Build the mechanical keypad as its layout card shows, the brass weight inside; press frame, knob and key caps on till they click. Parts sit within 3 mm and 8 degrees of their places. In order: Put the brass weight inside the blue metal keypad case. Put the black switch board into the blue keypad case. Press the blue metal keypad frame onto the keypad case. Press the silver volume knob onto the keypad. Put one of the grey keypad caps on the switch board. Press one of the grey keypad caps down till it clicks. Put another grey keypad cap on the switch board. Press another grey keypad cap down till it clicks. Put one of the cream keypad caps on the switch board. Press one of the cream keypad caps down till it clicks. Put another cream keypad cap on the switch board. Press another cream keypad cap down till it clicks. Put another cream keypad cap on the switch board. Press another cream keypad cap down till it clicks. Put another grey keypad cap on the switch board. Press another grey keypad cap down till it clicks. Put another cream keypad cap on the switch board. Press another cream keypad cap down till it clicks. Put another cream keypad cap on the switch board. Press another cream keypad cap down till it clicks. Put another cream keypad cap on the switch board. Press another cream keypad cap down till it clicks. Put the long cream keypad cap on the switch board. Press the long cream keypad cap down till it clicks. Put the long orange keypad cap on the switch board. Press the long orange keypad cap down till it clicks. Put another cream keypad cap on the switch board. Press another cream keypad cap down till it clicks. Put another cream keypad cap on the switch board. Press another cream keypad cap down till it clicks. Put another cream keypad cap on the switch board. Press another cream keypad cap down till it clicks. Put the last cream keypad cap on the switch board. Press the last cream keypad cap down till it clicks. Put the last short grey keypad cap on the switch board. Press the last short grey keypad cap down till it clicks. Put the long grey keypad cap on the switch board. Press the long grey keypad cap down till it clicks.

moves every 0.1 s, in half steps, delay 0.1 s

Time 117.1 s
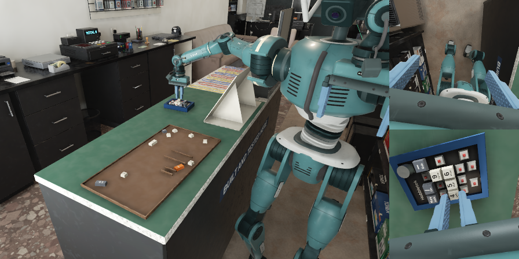C529 R478639596500600501407500538012e539555562 L583565373499600500428499569110e650522340

R500502500
R500508500
R500514500
R500518500
R500520500
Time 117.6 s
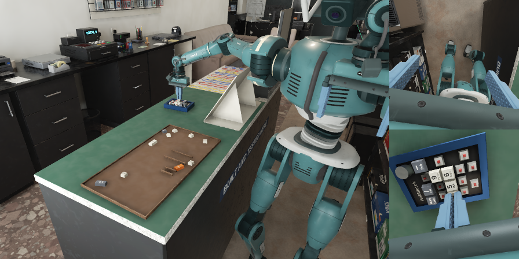C529 R478640596500600501407500538003e538556562 L583565373499600500428499569110e650522340

R500520500500500500500
hold
hold
R500504500
R501490496
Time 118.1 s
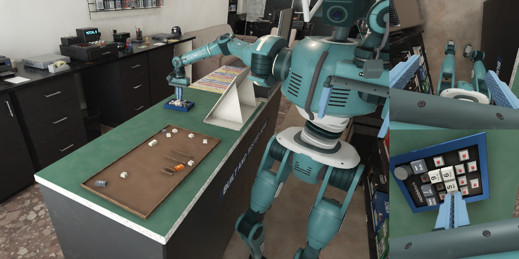C529 R478641596499600501408499538003e538556562 L584565373499600500428499569110e650522340

R511478466
R525470430500500500521e553454511
R534476397e560448509
R538490378e551450504
R541502368e540452499
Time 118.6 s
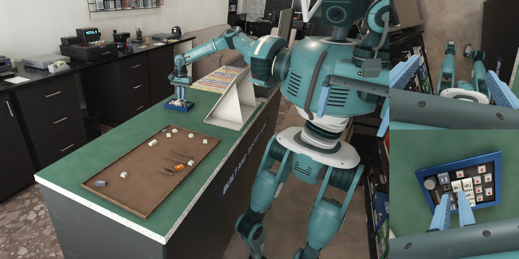C529 R482636584500600501407499538019e547548564 L583565373499600500428499569110e650522340

R543504365e527460496
R545502365e515466494
R542504366e502474494
R542506366e493484496
R543506365e477490492
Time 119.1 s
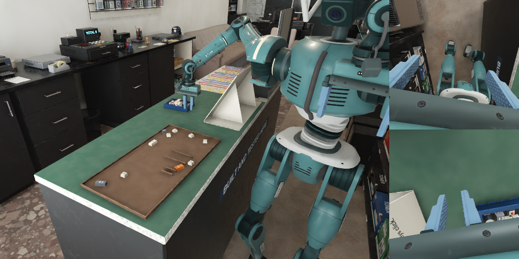C529 R495637545500600500407499538024e553537563 L583565373499600500428499569110e650522340

R544508367e465498492
R542508366500502500500e451512494
R542510366e437524494
R541512368498502499500e422540487
R538514380e414550480
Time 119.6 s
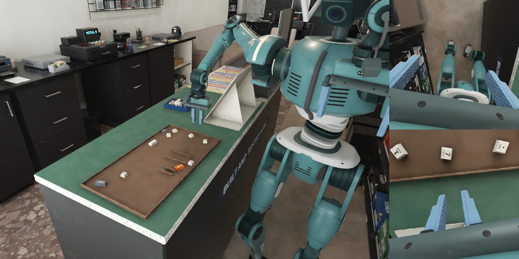C529 R505638513500600500408500538024e543538561 L583565373499600500428499569110e650522340

R533516395
R522518427
R511520459
R505514485
hold
